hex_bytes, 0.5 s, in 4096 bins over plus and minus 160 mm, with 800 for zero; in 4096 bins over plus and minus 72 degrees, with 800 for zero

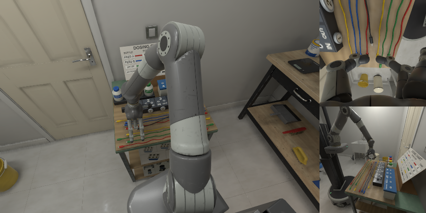R -154 802 537, -8 100 -1, 22 0 -98, 15, tips 0 -20 158, 30 125 157, 0 18 160, -30 125 157. Base. Head -28 50. Camera 1665, 0 77 64, 100 0 0

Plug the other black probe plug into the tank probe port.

7C3835A048067BA81FE60800800800800800800800800800800800800800800800800800
